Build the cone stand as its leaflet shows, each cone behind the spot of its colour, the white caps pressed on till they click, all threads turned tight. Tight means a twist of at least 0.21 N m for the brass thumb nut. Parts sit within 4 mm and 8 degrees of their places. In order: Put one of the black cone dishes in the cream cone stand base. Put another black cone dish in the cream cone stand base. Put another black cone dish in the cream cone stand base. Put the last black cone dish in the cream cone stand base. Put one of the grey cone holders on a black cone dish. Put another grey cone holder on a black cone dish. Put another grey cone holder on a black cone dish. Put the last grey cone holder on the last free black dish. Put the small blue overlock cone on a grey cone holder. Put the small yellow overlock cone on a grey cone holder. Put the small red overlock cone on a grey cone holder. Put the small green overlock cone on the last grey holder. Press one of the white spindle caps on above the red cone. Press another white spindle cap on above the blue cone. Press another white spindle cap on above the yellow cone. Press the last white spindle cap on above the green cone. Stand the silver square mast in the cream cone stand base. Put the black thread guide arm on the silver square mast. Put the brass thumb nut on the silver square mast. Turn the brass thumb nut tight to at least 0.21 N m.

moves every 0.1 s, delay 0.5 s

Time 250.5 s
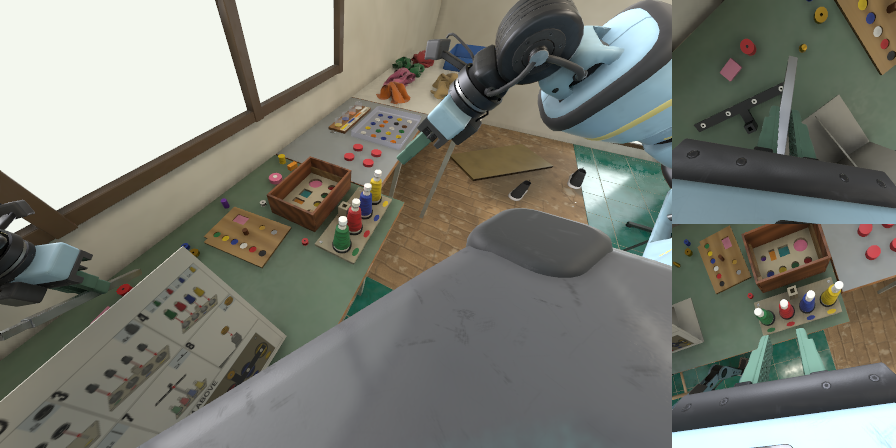C550 R533562345459587528557500582032e625540305 L395597292499599513598498521013e371533212 E470550

L543477516488487493500e531488534
L544478516489487492500e530494531
L545476516490487492500e530498529
L545475515490487492500
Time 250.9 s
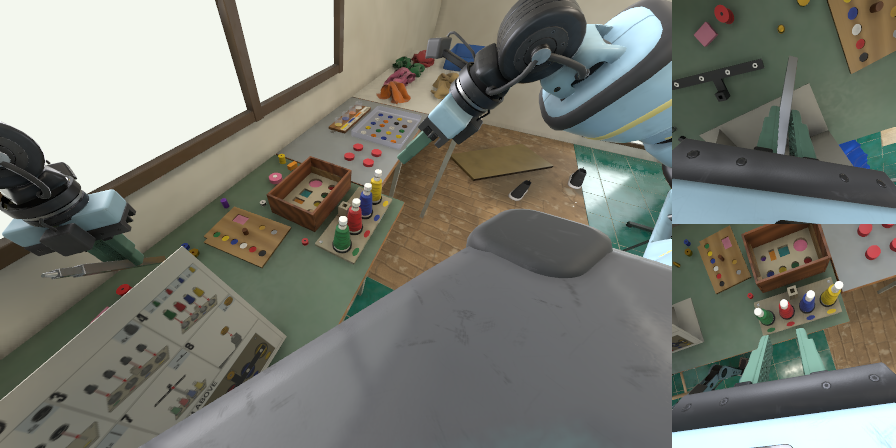C550 R533562345459587528557500582032e625540305 L413586300505600494591498541013e381526232 E470550

L546476515490487491500
L546477515491487490500
L547477515491487490500
L546481514491487490500
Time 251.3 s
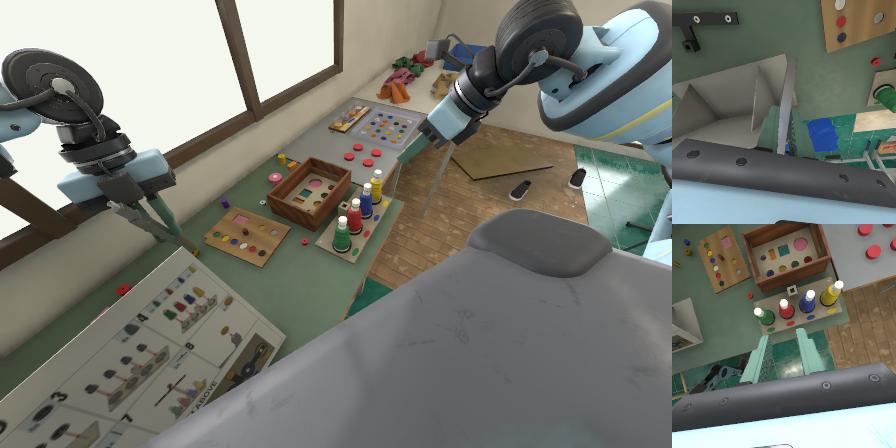C550 R533562345459587528557500582032e625540305 L432576307518596479581498559013e394522247 E470550

L544489514492487490500
L535507512494490492500
L524526509496493494500
L512542505497496497500
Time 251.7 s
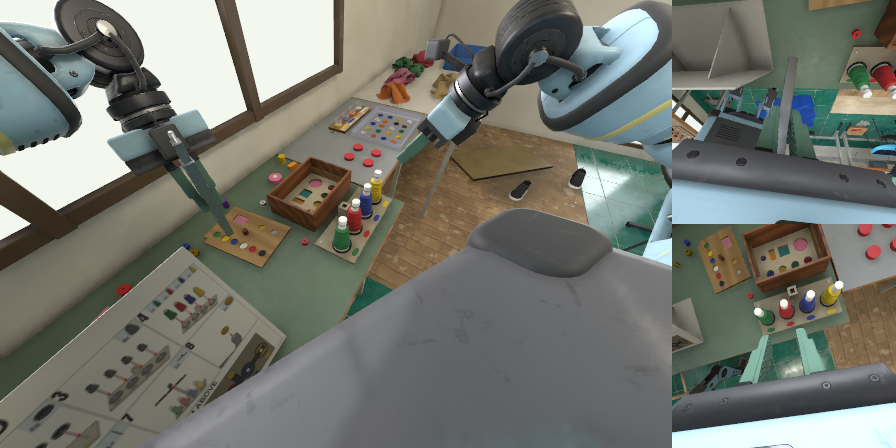C550 R533562345459587528557500582032e625540305 L452566314535589470567498574013e408522258 E470550

L504551502499498499500
L500554500
L499550500
L500539500
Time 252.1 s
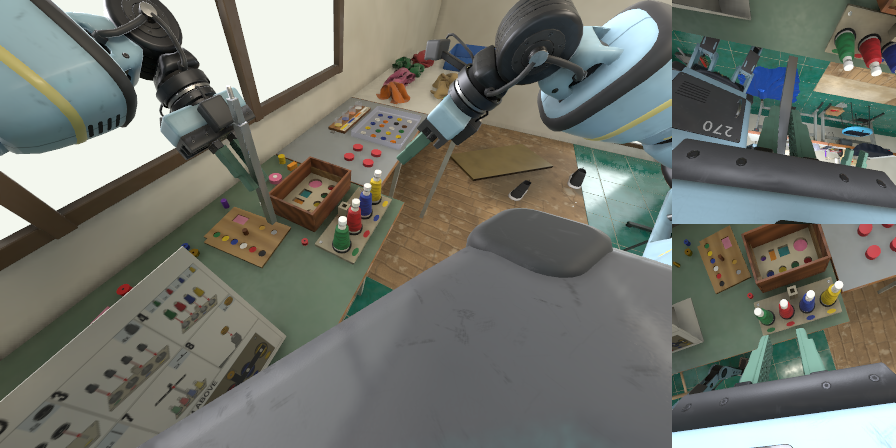C550 R533562345459587528557500582032e625540305 L471562320552579468553499585013e418525264 E470550

L500527500
L500513500
L500503500
hold
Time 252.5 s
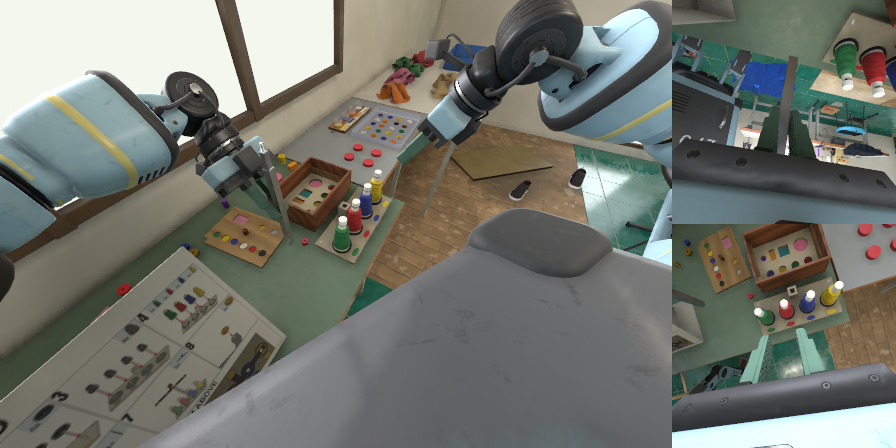C550 R533562345459587528557500582032e625540305 L474583321556576468549500587013e418537266 E470550

hold
hold
B502497500
B504492500
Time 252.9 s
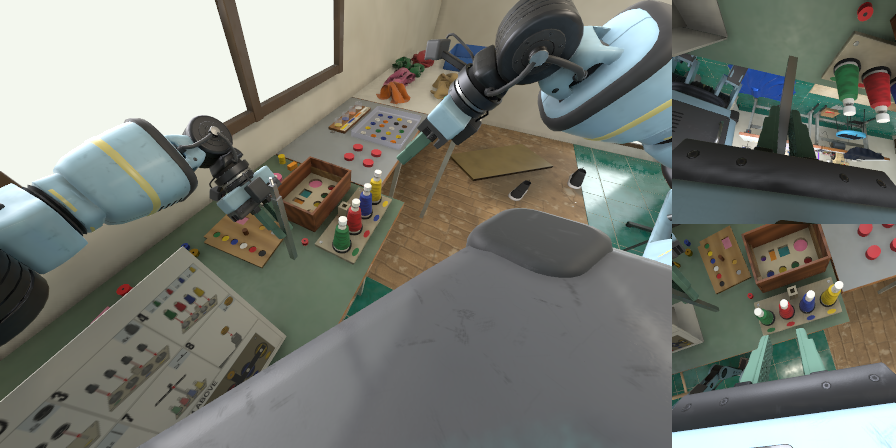C550 R533562345459587528557500582032e625540305 L474596321556577468549500587013e418544266 E470550

B507487500
B509482500
B512478500
B514474500
B516470500
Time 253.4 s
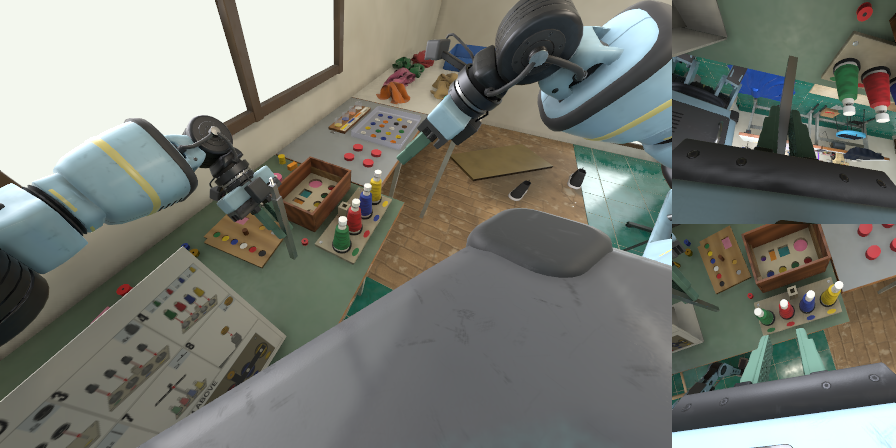C550 R533562346459587528557500582032e625540306 L474595321556577468549500587013e418544267 E470550

B517467501
B518466501
B519465500
B520464500
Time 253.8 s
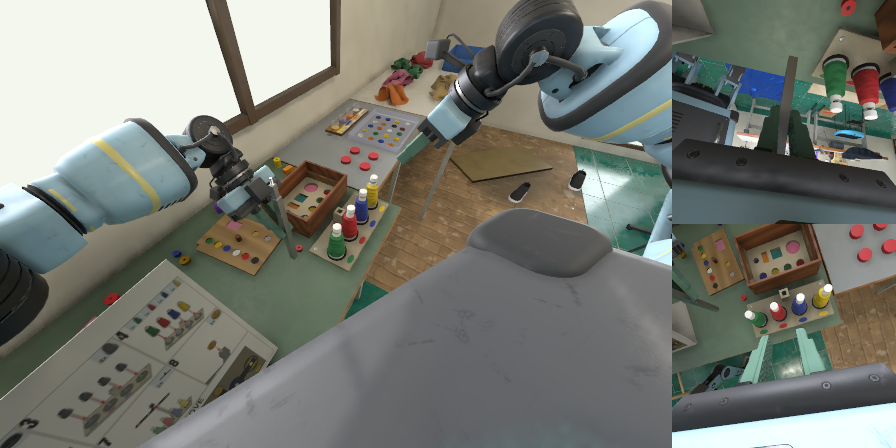C550 R533562345459587528557500582032e625540306 L474595321556577468549500587013e418544266 E470550

B520464500
B519464500
L500500500 B518466500
B517468500
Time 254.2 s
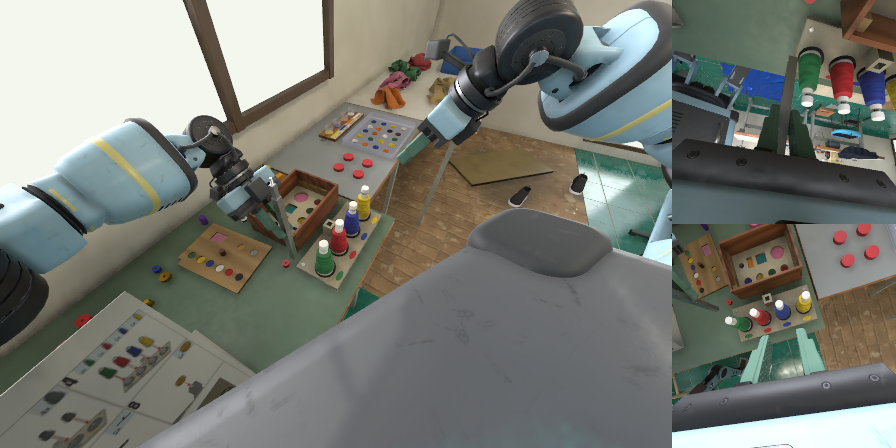C550 R533562345459587528557500582032e625540305 L474595321556577468549500587013e418544266 E470550

B515471500
B513475501
B511479501
B509483500
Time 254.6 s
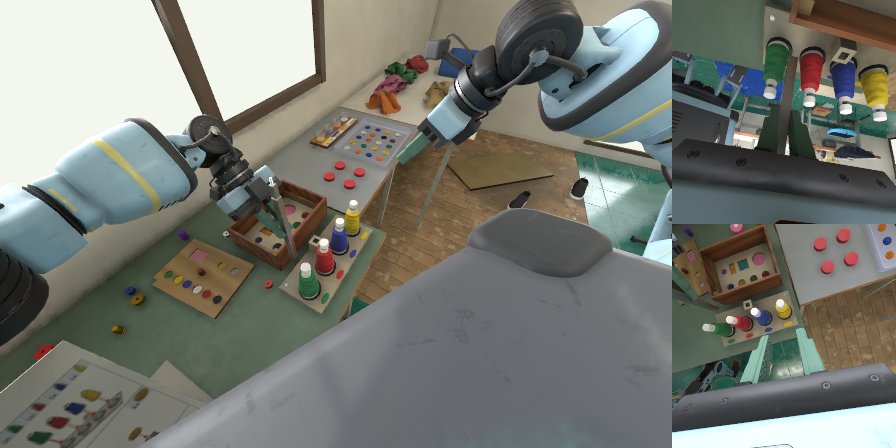C550 R533562345459587528557500582032e625540305 L474595321556577468549500587013e418544266 E470550

B507488500
B504493500
hold
hold
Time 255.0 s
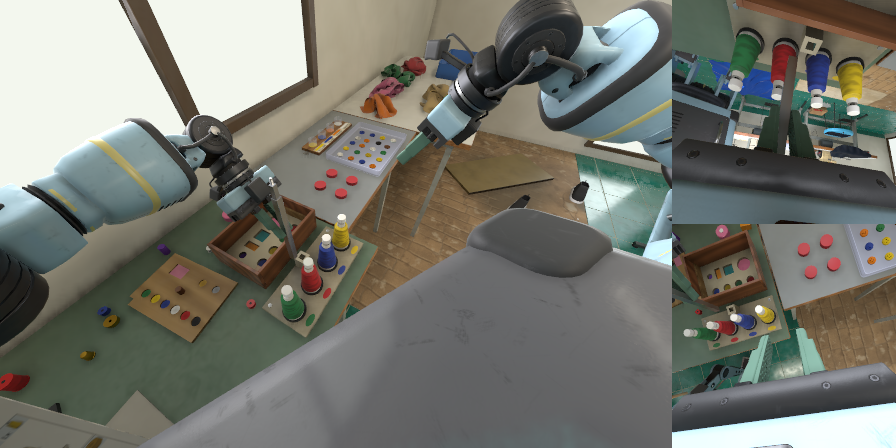C550 R533562345459587528557500582032e625540305 L474595321556577468549500587013e418544266 E470550

hold
hold
hold
L499506501
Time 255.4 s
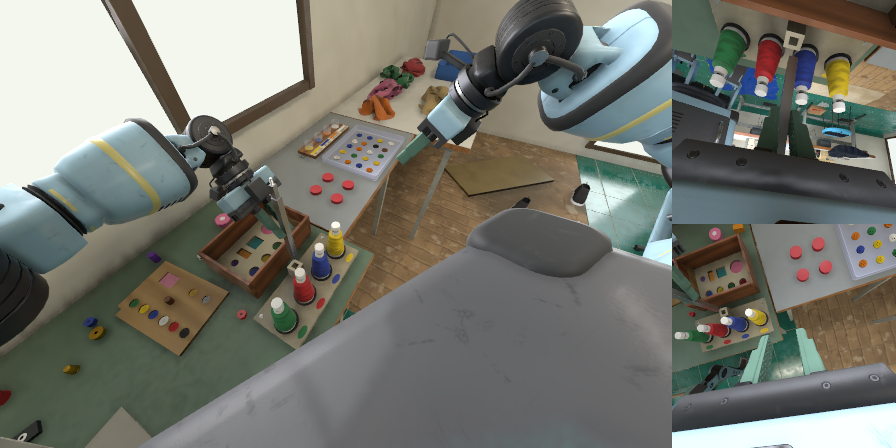C550 R533562345459587528557501582032e625540305 L474596321556577468549500587013e418544266 E470550

L497511501
L497512500
L498511500
hold
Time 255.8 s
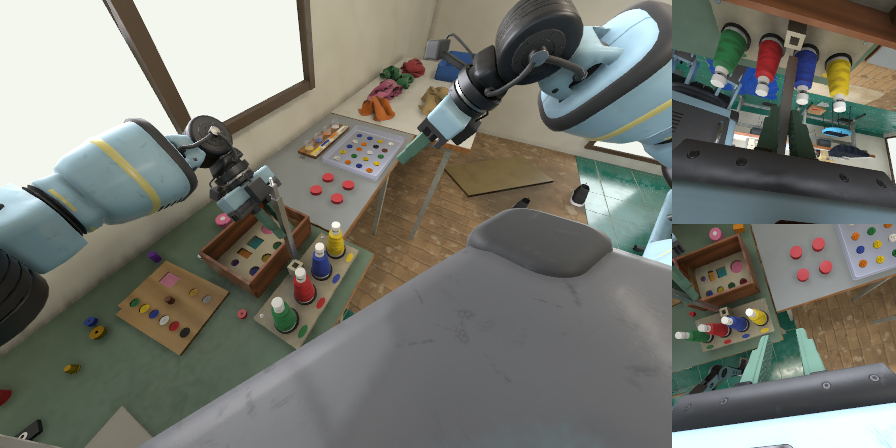C550 R533562345459587528557500582032e625540305 L474595321556577468549500587013e418544266 E470550

L500502500
hold
L500500500
L500501500
